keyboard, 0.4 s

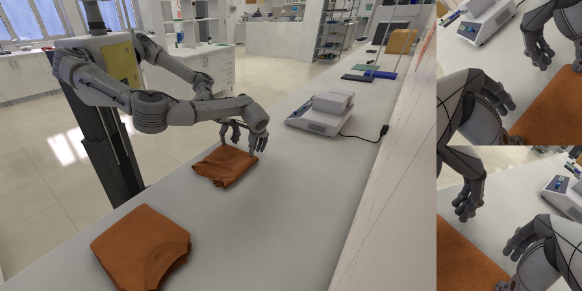R 135 525 743, -11 99 -2, 49 7 87, 40, tips 14 22 134, 25 79 135, 7 79 135, -11 79 131. L 33 525 824, -2 99 -11, -86 -7 -50, 40, tips 14 -23 134, 25 -79 136, 6 -79 135, -11 -80 131. Base. Camera 571, -2 55 83, 100 4 0

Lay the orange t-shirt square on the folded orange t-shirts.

R> a1 f18 x1 L> f18 s1 x1
